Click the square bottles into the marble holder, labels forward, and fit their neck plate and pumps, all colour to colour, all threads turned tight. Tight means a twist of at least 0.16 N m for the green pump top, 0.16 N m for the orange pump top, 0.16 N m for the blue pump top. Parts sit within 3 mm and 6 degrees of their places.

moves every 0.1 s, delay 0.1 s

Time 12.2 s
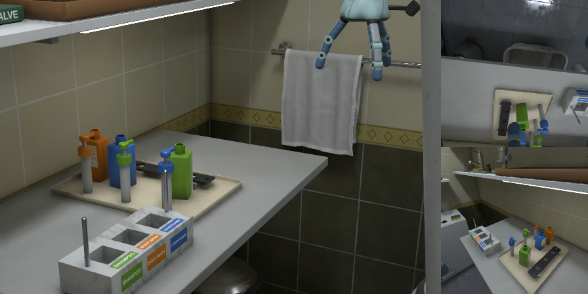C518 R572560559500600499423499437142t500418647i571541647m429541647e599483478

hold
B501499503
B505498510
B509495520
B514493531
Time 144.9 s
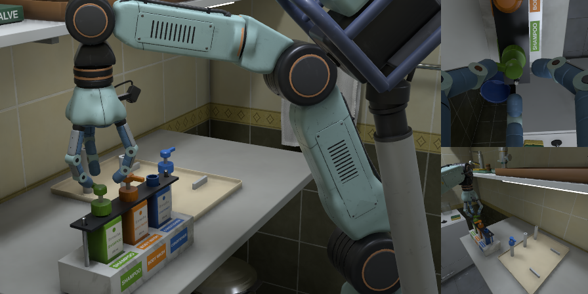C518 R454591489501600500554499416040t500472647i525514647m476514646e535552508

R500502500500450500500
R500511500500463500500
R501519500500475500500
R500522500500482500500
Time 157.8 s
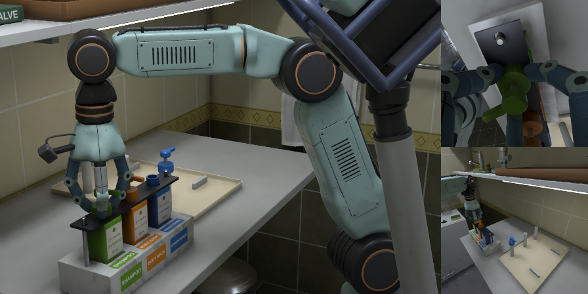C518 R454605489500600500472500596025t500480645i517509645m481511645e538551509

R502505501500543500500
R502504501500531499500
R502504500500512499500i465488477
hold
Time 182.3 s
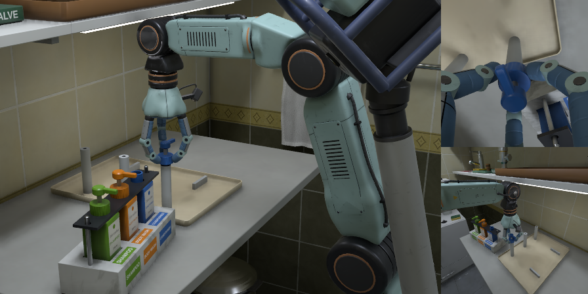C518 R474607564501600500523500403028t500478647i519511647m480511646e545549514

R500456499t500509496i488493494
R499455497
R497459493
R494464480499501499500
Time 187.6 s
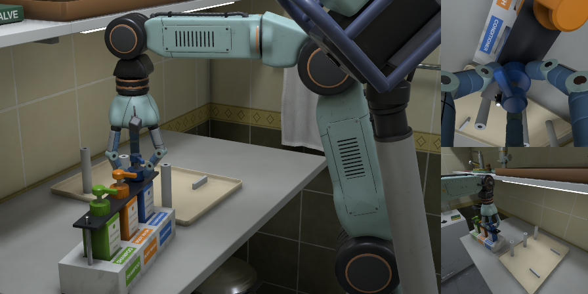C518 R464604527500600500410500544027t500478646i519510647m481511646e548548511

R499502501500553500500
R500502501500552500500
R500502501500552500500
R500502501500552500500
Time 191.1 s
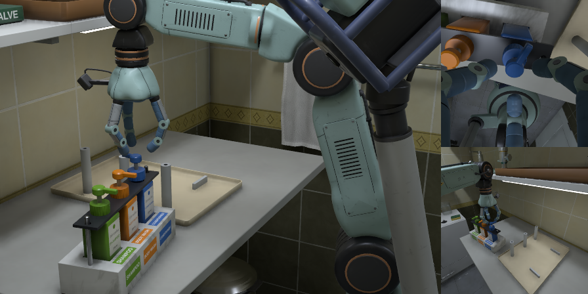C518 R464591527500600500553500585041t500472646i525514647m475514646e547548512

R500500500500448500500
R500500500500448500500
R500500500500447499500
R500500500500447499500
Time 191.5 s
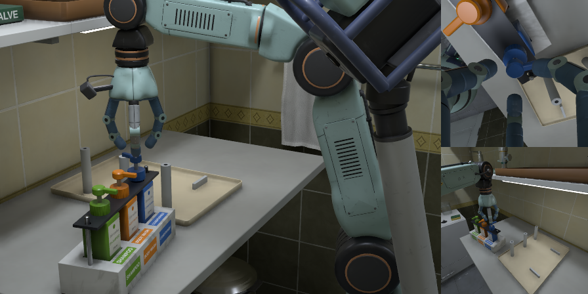C518 R464591527500600499477501597041t500472646i525514647m475514646e547548512

R499501500500448500500
R500500500500447500500
R500500500500447500500
R500500500500448500500
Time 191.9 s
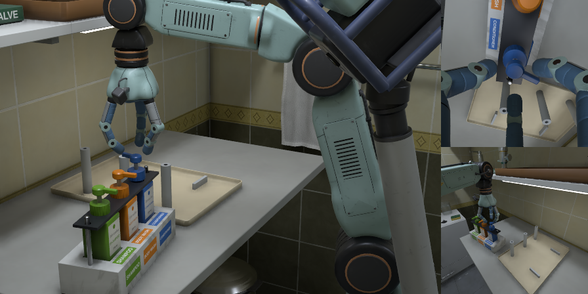C518 R464591527501600500414501551041t500472646i525514647m475514646e547548512

R500500500500449500500
R500500500500448500500
R500500500500448500500
R500500500500447500500
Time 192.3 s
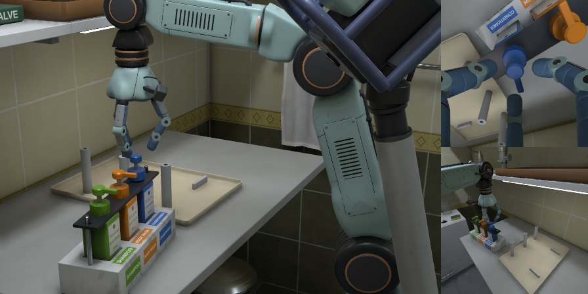C518 R464591527500600499403500475041t500472646i525514647m475514646e547548512

R500500500500447500500
R500500500500448500500
R500500500500448500500
R500502500500451500500
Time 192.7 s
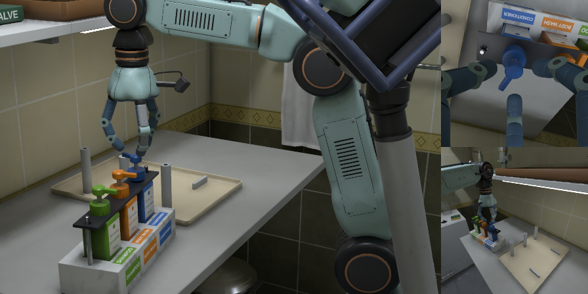C518 R464591527500600499451499413041t500472646i525514647m475514646e547548512

R500510500500463500500
R500519500501476500500
R500522500501482500500
R500520500500486500500
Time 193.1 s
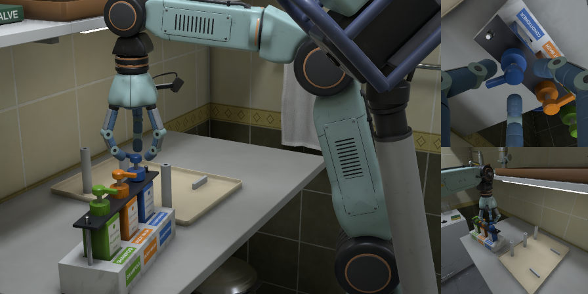C518 R464596527501600499506499400041t500471646i525514647m475514646e547548511

R500515500500490500500
R500510500500494500500
R500504500
hold
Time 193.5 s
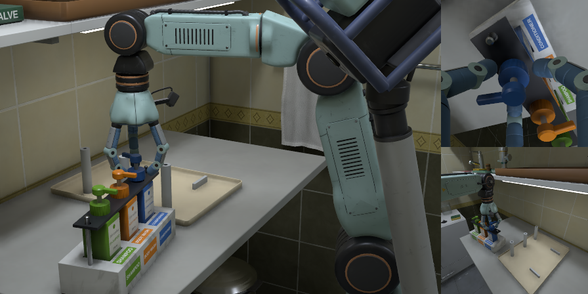C518 R464603527501600499522499403041t500472646i525514647m475514646e548548511

hold
R500501500t500511500i490494500m510494500
R500502501
R500502501t500501500i498499499m502499499
R500502500t500502498i496498497m505497497
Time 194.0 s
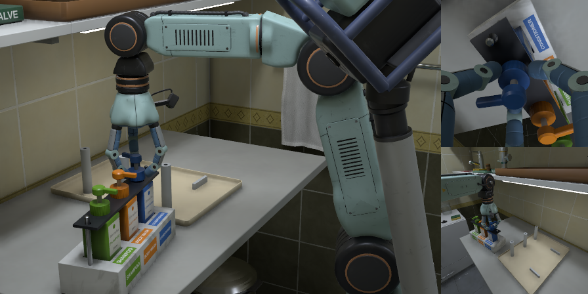C518 R464603528501600499522499403029t500478647i520511647m480512648e548548511

R500503500t500505496i492495495m509494494
R500503500t500507497i491495496m510494495
hold
R500502500500504500500
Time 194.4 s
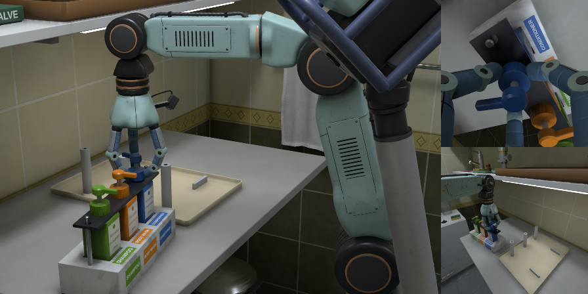C518 R464604527501600499522499402028t500478645i519511645m481511645e548548511

R500502500500522500500m509494496
R500502500500540500500
R500502500500549500500
R500503500500551500500
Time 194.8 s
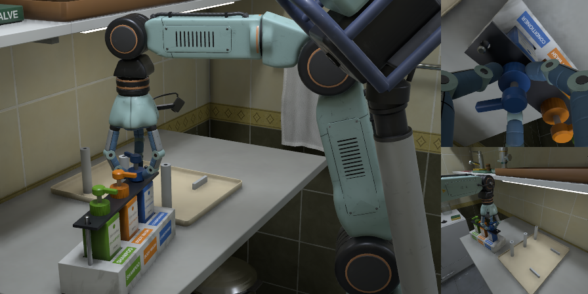C518 R464604527500600499491499400028t500478645i519510645m481512645e549548511

R500503500500551500500
R500503501500550499500
R500503501499551499500
R500503500500551500500
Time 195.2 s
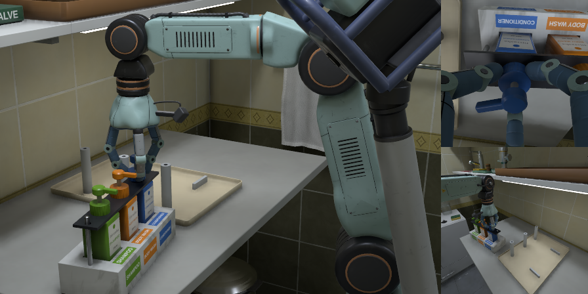C518 R464604527501600500424500435028t500478645i519510645m481512645e549548511

R501503500500552500500i491497497m507492497
R500503500500552500500
R500503501500551500500
R500503501500551500500
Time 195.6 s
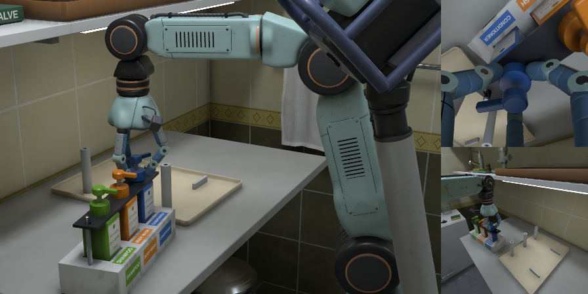C518 R464604527501600500401501515028t500478645i519510645m481511645e549548511

R501503501500551500500
R501503501500552500500
R500503501500551500500
R500503500499552499500
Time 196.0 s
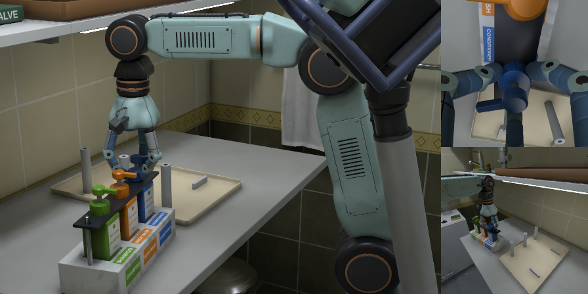C518 R464604527500600500432500573028t500478645i519510645m481511645e549548511

R501503500499552500500
R501503501500551500500
R501503501500551499500
R500503500500552499500
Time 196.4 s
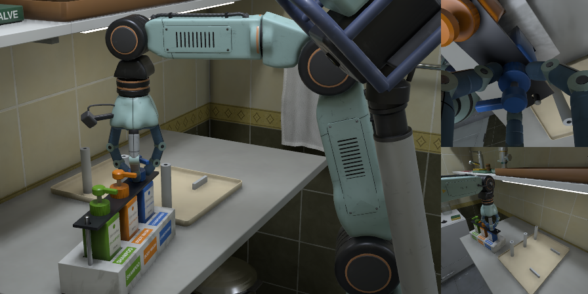C518 R464604527500600499501501600028t500478645i519510645m481511645e549548511

R500503500501552500500
R500503500501550500500
R501503500500551500500
R500503500500550500500t500507497i491499497
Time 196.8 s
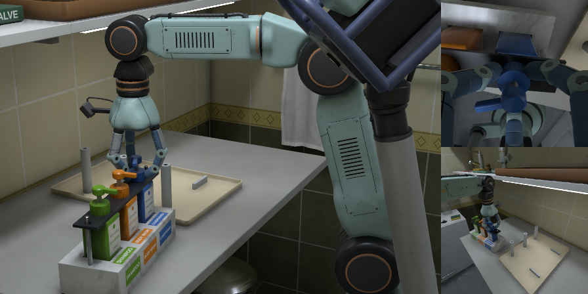C518 R464605527501600500571500570028t500478646i519510645m481510645e549548511

R500503500500544500500
R500503500500534499500
R500503500500521499500
R500503500500507500500
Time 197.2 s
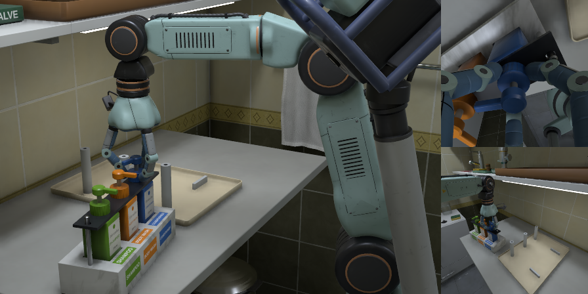C518 R464605527501600499599499514028t500477645i518510645m481510646e548548511

hold
Ri493498498
Rt500505498i495498498m506495497
Rt500502499i498499499m502498499
Rt500499500i501501500m499500500
Rt500497500i503502500m497502500
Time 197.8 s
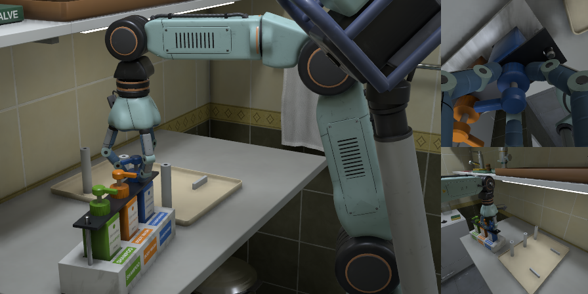C518 R464605528501600499600499508029t500477645i519510645m480510645e549548511

R500502500t500497500
hold
R500497500i502502501m498501501
R500484500500496500500t500499501i502502501m498502501
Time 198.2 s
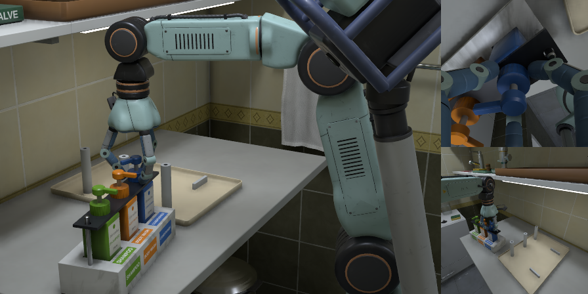C518 R464605528501600499600499508035t500474645i522512645m478512645e549548511

R500471500500492500500t500498501i503502501
R500469500500487500500
R500474499500481500500
R500485499500468500500m499501500
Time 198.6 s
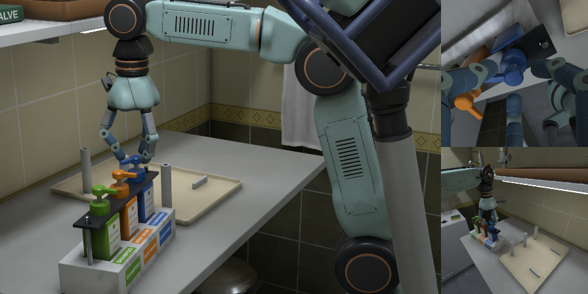C518 R464594528501600499597500523040t500472646i524514646m476514646e547548511

R500495500500455500500
R500500500500449500500
R500501500500448500500
R500500500500448499500
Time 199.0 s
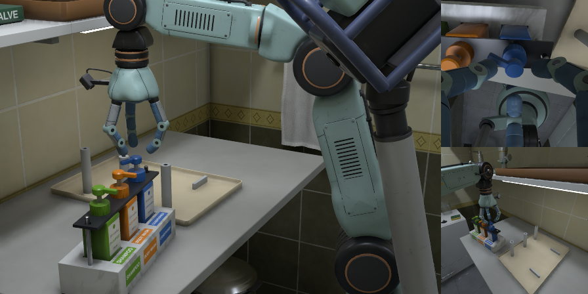C518 R464591527500600499562500579041t500472646i524514646m475514646e547548512

R500500500500447499500
R500500500500447500500
R500500500499448500500
R500500500499447500500
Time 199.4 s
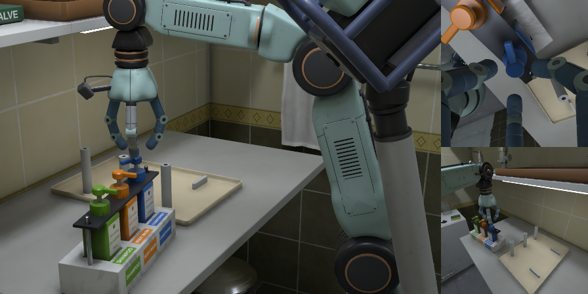C518 R464591527501600500487501599041t500472646i524514646m475514646e547548512

R499501501500448500500
R500500500500449500500
R500500500500447500500
R500500500500446500500
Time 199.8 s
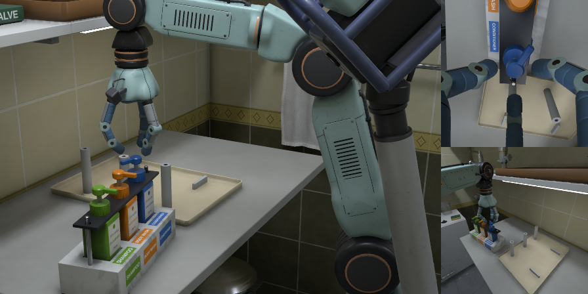C518 R464592527501600499420501560041t500472646i524514646m475514646e546548512

R500500500500447500500
R500500500500447500500
R500500500500448500500
R500500500500448500500
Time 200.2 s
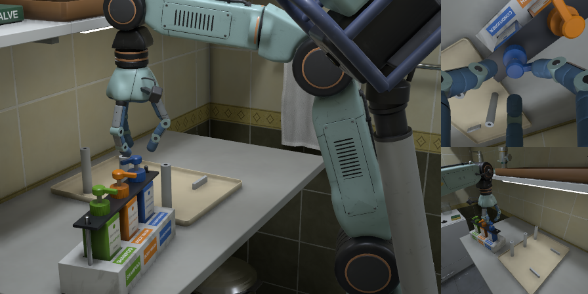C518 R464592527501600499401501485041t500472646i524514646m475514646e547548512

R500500500500447500500
R500500500500447500500
R500500500500447500500
R500500500500447500500
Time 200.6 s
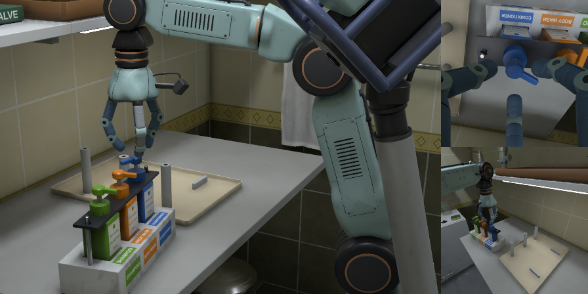C518 R464592527501600499442500418041t500472646i524514646m475514646e547548512

R500500500500449500500
R500500500500448500500
R500500500500447500500
R500500500500447500500
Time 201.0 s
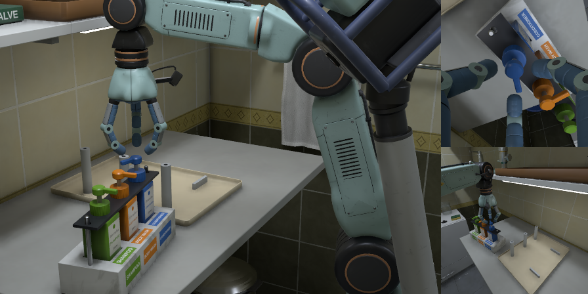C518 R464592527501600499518499402041t500472646i524514646m475514646e546548512

R500502500500451500500
R500511500500462500500
R500519500500475500500
R500521500500483501500
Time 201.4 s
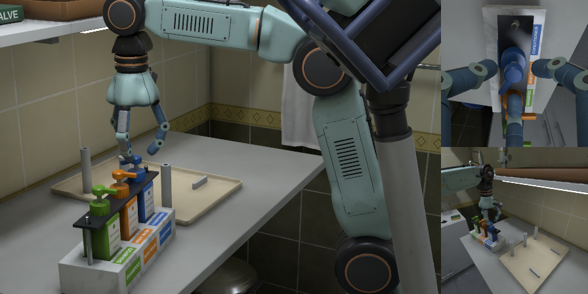C518 R464595527501600499573498432041t500472646i524514646m475514646e547548512

R500520500500486501500
R500515500500490500500
R500509500500495500500
R500504500500498500500
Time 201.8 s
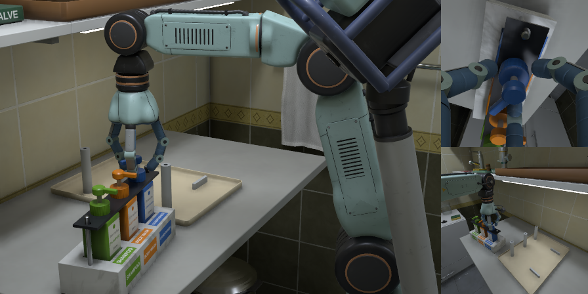C518 R464603527501600499585499447041t500472646i524514646m475514646e548548511

hold
hold
hold
R500501500t500511500i491495500m510494500
R500502500
